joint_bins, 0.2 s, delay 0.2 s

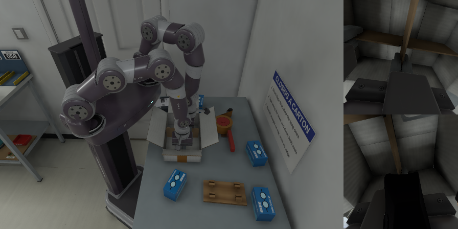R joints -46 55 18 97 0 10 -74, 318 77 54, 0 -1 -100, 87 50 -1, 6. L joints -1 23 55 108 1 -6 -150, 292 186 85, 0 0 -100, -49 87 0, 6. Torso joints 794. Base. Camera 654 -474 868, -43 61 -66, 83 55 -4

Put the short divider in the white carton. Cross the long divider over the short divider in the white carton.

128 128 128 128 128 128 128 1 128 131 129 125 128 126 128 0 128 128 128 128
